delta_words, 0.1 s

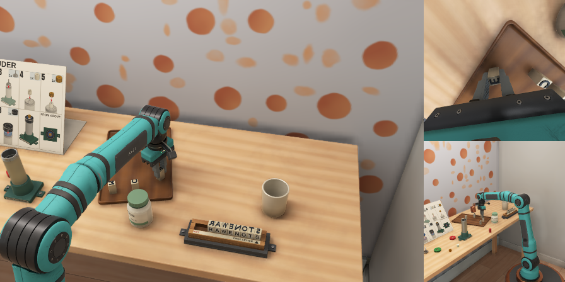R -187 1077 1101, 0 100 0, -60 0 -80, 22. Camera 1118, -1 65 76, 100 1 0

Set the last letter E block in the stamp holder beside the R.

R up 19 near 1 tipaway 0 close 22
